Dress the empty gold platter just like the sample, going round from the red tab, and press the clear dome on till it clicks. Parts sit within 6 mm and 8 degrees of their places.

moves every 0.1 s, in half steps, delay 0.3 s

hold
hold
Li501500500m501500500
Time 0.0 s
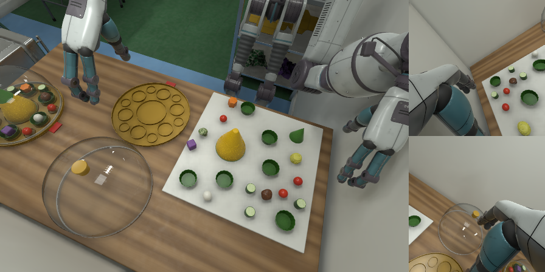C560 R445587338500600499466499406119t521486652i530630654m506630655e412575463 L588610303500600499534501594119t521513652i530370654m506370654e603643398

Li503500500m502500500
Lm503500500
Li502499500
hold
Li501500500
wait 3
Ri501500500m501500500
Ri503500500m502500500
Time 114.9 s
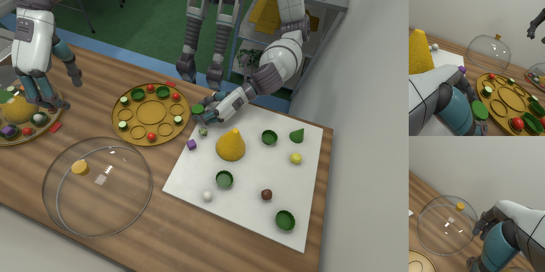C560 R419596332500600499474499403048t521524653i534592655m509592654e367582450 L498651361422557524529501596028t522476653i523411655m508445593e604644471

L500482500t501490499m500500496
L502470499499502494500i501509499m500500496
L502462499496504486500m500500496
L502464499493506476500m500500496
L503474501490506469500
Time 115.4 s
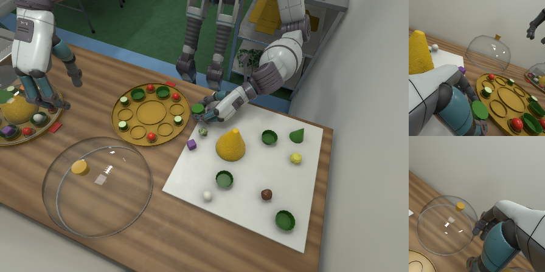C560 R419596332500600499474499403048t521524653i534592655m509592654e367582450 L498650361422557524529501596026t522475653i523413654m509446588e604643471

L504482502488508465500m500500496
L503484501487508463500
L501488502487508463500
L501490502485508464500m500499498
L504492502485508464500
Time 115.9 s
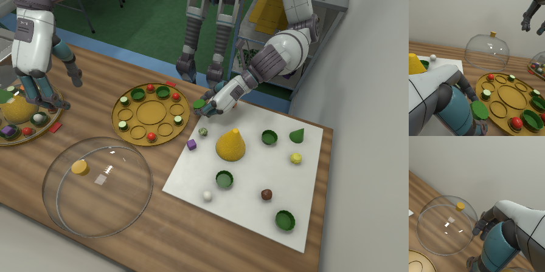C560 R419596332500600499474499403048t521524653i534592655m509592654e367582450 L499643361436574522534501594026t522475653i523413655m509446582e610638461

L504492502485508464500
L502492503485508464500
L502496503485508464500
L502496503485508464500
L502496503484508465500
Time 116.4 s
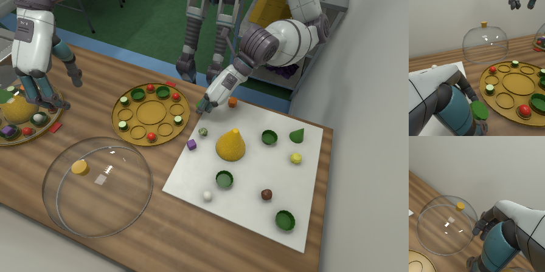C560 R419596332500600499474499403048t521524653i534592655m509592654e367582450 L501642361463592515540501592026t522475653i523413655m509445579e613631450

L500496504484508465500
L500498504483506464500
L502500503483506464500
L503500505482508467500
L503500505482508467500
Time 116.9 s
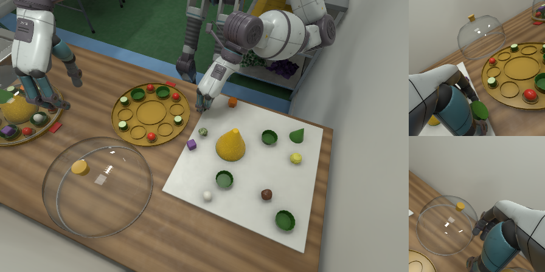C560 R419596332500600499474499403048t521524653i534592655m509592654e367582450 L503641361492600503546501589026t522475653i523413655m509445579e612627440

L503500505482508467500
L501502506480508468500
L501504506480508468500
L501504506479508466500
L503504505479506466500
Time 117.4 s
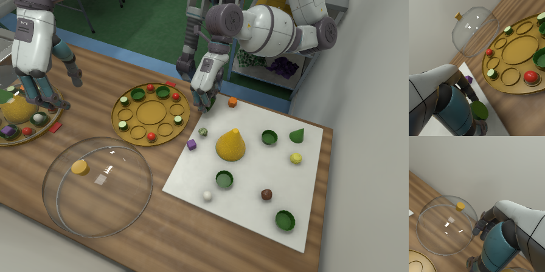C560 R419596332500600499474499403048t521524653i534592655m509592654e367582450 L505641362521597486551501586026t522475653i523413655m509445579e608624432

L503506505480506468500
L503508505478508469500
L505506504478508469500
L506508506478508469500
L506510506477506470500
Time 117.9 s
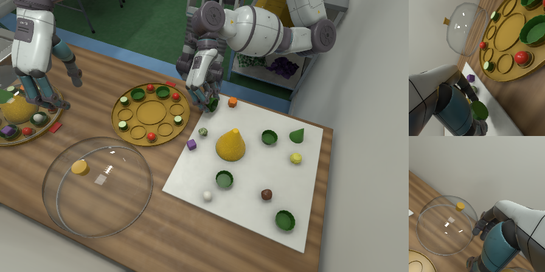C560 R419596332500600499474499403048t521524653i534592655m509592654e367582450 L507641362546583468557501582026t522475653i523413655m509445579e605624428

L506512506477506470500
L505512504477508470500
L505512504477508470500e500496493
L508514505478508471500e501496495
L508516505480506475500e502498499
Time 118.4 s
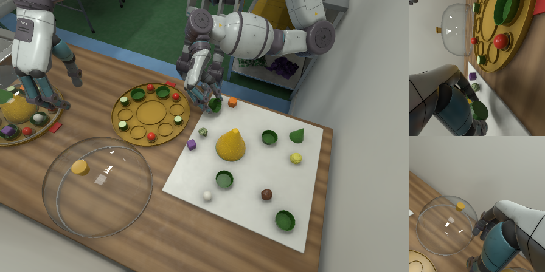C560 R419596332500600499474499403048t521524653i534592655m509592654e367582450 L509642363562560450562501579026t522475653i523413655m509445579e603624427

L507518503483504480500
L504518500487502487500
L503516501493502493500
hold
hold
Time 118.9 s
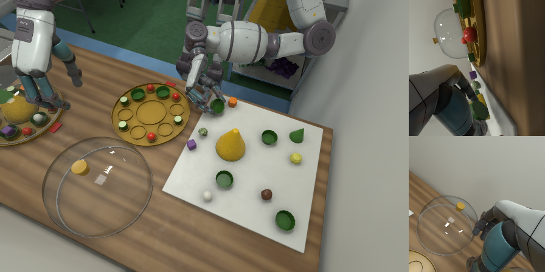C560 R419596332500600499474499403048t521524653i534592655m509592654e367582450 L511645363570535438566501575026t522475653i523413655m509445579e603623426

L500500500
hold
L500502500t501492499i501508499
L500506500t500494499i500506499
L500510500t500495499i500505499
L497510502i500504499m500500502
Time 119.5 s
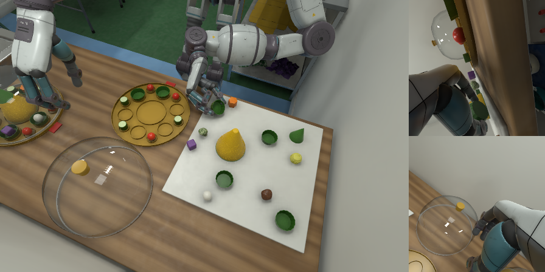C560 R419596332500600499474499403048t521524653i534592655m509592654e367582450 L511646363571531436567501574026t522475653i523413655m509445579e603624427

L494510506t500496499m500500503
L493510507i500503499m500501503
L494510506m500501503
L495506503t501497500
L497506502m500500502
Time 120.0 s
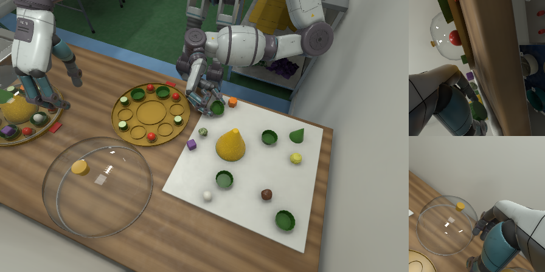C560 R419596333500600499474499403048t521524653i534592655m509592654e367582450 L510649364571531436567501574027t521476653i522413655m509445581e603625428

Lm500500502
L498502501i500502500
Lm500500502
hold
Li500503500
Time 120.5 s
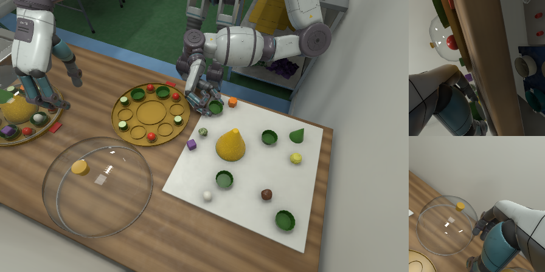C560 R419596332500600499474499403048t521524653i534592655m509592654e367582450 L509650364571531436567501574026t522476653i522413654m509446585e602626428

Lt500498500i500502500
Lt500501500i500500499m500500499
Li500499500
Lt500501500i500499500
L500500500501500502500t500501500i500499500
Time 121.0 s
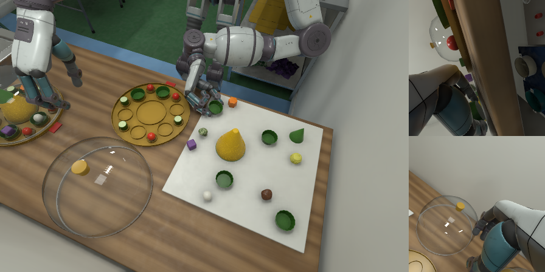C560 R419596332500600499474499403048t521524653i534592655m509592654e367582450 L509650365571531436567501574026t522476653i522412655m509446586e602626428

Lt500502500i500499500
Lt500505500i499495500m500500501
Lt500508500i499490500m500500504
L500494500t500508500i499490500m500500506
L500482500t500504500m500500505
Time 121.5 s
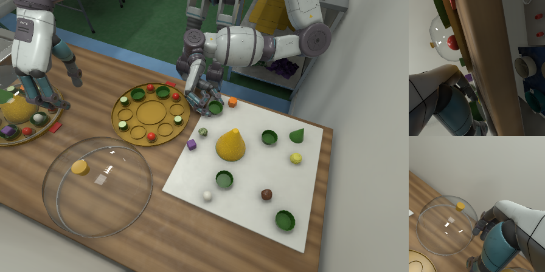C560 R419596332500600499474499403048t521524653i534592655m509592654e367582450 L509650365570531436567501574030t521478653i522410655m509446585e602626428

L502474499505500504500t500501500m500500503
L502476499512500512500m500500502e511486491
L502482499517500520500
L502484496522500524500
L503486498524500528500
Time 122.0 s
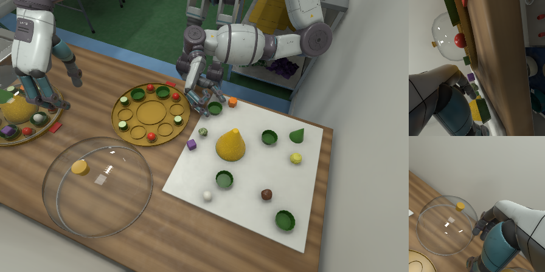C560 R419596332500600499474499403048t521524653i534592655m509592654e367582450 L509647364570534437567501574042t521486653i521399655m509446592e602625428

L503484498524500528500
L503486498524500528500
L505486497524500528500
L505486497524500528500e531476500
L505486497524500528500
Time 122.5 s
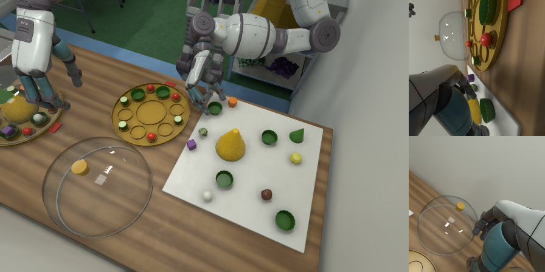C560 R419596332500600499474499403048t521524653i534592655m509592654e367582450 L509644364560559446567501574042t521485653i521399655m509446593e607622428

L504486495523500526500
L504488495524500528500
L504488495524500528500
L507486496524500528500
L507488496524500528500
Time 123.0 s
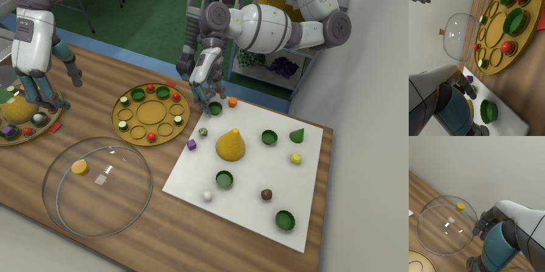C560 R419596332500600499474499403048t521524653i534592655m509592654e367582450 L510642364544581460567501574042t521485653i521399655m509446593e614617428

L506488494524500528500
L506490494524500528500
L506490494524500528500
L507492496523500526500
L507490496522500524500
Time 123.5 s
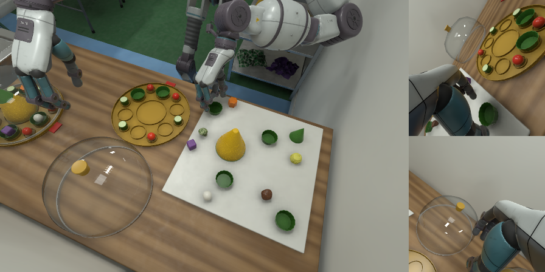C560 R419596332500600499474499403048t521524653i534592655m509592654e367582450 L510639364523595478567501574042t521485653i521399655m509446593e622611430

L506492494518500522500e524478509
L504496495515500517500e518482506
L503498498509500511500
hold
L500500500501498502500
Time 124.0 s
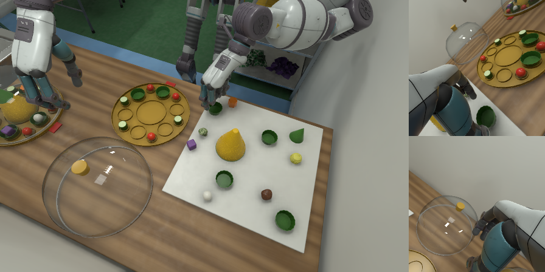C560 R419596332500600499474499403048t521524653i534592655m509592654e367582450 L510637364503600496567501574042t521485653i521399655m509446593e628606433

hold
hold
hold
Lt500503501i502495501m500500505
Lt500511501i505487501m499498524
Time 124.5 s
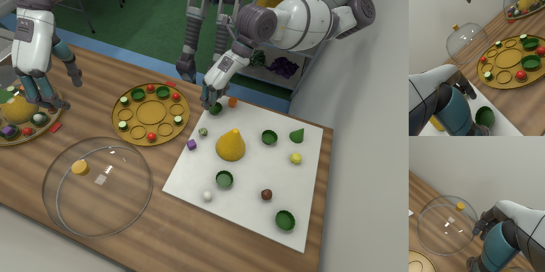C560 R419596332500600499474499403048t521524653i534592655m509592654e367582450 L511637364500600499566501575042t521485653i521399655m509446593e630605434

Lt500521500i508478500m498472550
Lt500522498i508482499m500433552
Lt500516498i508486498m502437532
Lt500508498m502456508
Li502496499m501481500
hold
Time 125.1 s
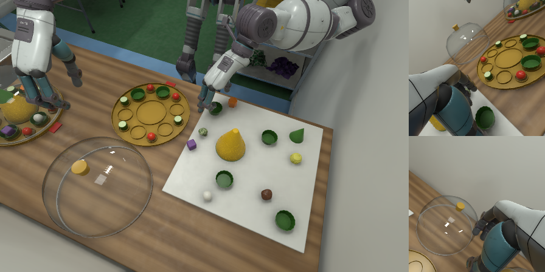C560 R419596332500600499474499403048t521524653i534592655m509592654e367582450 L511637364500600499566501575100t521508653i530376655m507400653e630605434

hold
hold
Lt500495501i500501500m500501500
L500498500t500490502i500504501m500504500
L502498499t500488501i500507501m500507500
L502496499500498500500t500488501i500509501m500510500
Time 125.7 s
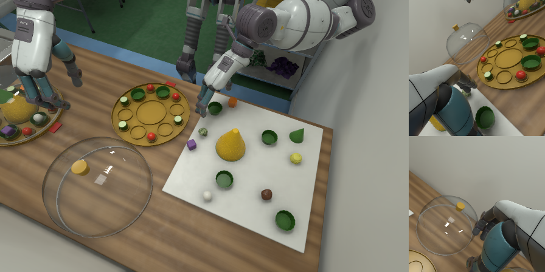C560 R419596332500600499474499403048t521524653i534592655m509592654e367582450 L511637364500600499566501575119t521513652i533370654m509370655e630605434

L503496498t500489500i500510500m500510500
L504496500500496500500t500490500i500510500m500511500
L504496500t500489500i500509500m500510500
L503500501500496500500t500494500i500510500m500511500
L502506499t500496500i500510500m500510500
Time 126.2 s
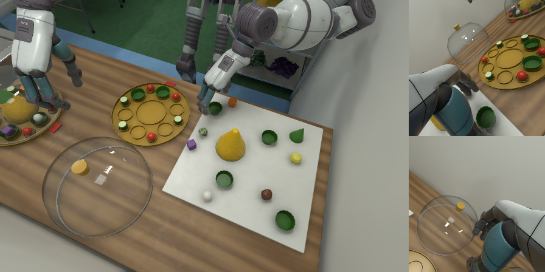C560 R419596332500600499474499403048t521524653i534592655m509592654e367582450 L511636363500600499566501575091t521495653i533384655m509383655e630605434

L500516500t500498500i500508500m500505500
L500518500t500497500i500503500m500505500
L500520500t500501500i500499500m500501500
L500516500t500499500i500501500m500502500
L500516500t500499500
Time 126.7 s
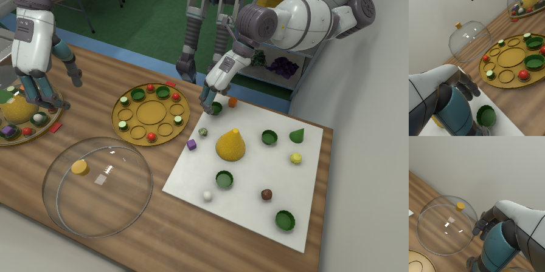C560 R419596332500600499474499403048t521524653i534592655m509592654e367582450 L512638363500600499564501577069t521486653i533399655m509397655e630605434

L500512500t500498500i500501500m500502500
L500512500t500499500i500501500
L500510500t500498500
L500508500t500499500
hold
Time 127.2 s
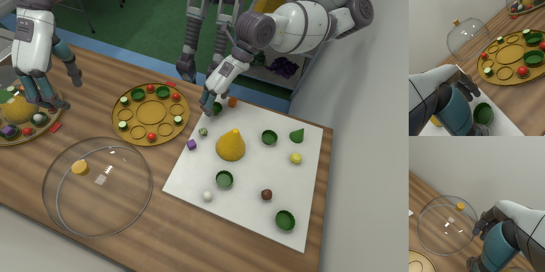C560 R419596332500600499474499403048t521524653i534592655m509592654e367582450 L512642363500600499564501577065t521485653i533399655m509400655e630606436

hold
hold
L500510500t500497500i500503500m501504500
L500520500t500496500i500505500m501505500
L498522501t500496500i500505500m500505500
L500516500t500496500i500506500m500505500
